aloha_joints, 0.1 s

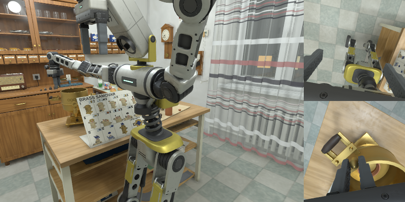R joints 94 81 -54 28 54 -108 -9, 246 -757 287, 0 0 -100, -75 -66 0, 16. L joints 158 33 -112 94 146 -107 58, 308 148 528, 0 0 -100, 0 -100 0, 110. Torso joints 467. Base. Camera 507 657 524, -60 -75 -27, -78 62 -1
[2.763, 0.582, -1.954, 1.636, 2.551, -1.861, 1.004, 1.00, 1.639, 1.408, -0.945, 0.492, 0.946, -1.889, -0.160, 0.15, 0.467, 0.000, 0.000, 0.000]

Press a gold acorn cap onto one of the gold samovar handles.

[2.763, 0.582, -1.954, 1.635, 2.551, -1.861, 1.004, 1.00, 1.519, 1.432, -0.944, 0.532, 1.058, -1.846, -0.124, 0.00, 0.467, 0.000, 0.000, 0.000]
